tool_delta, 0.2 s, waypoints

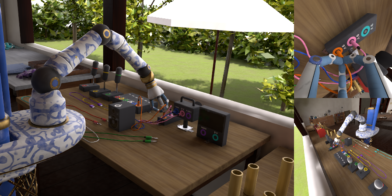R 119 545 1468, 48 86 -15, 83 -50 -25, 1, tips 0 -9 132, 8 2 133, -8 2 133. Base. Camera 1376, 1 31 95, 100 -5 0

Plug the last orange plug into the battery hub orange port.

R500500500500500500504t500495500i502504499m498504498 B500500500
